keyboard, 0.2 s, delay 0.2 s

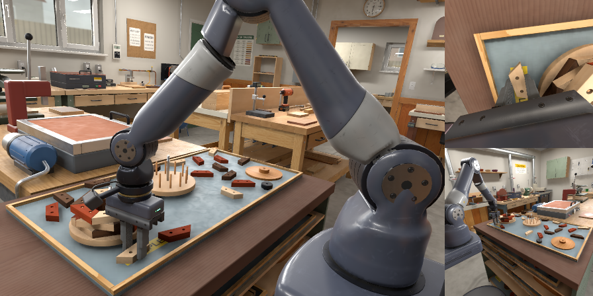R -153 380 541, -1 100 0, -90 -1 43, 27. Base. Camera 1286, 2 27 96, 100 -7 0

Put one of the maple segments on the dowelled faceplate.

> d1 r38 w6 e3 x27
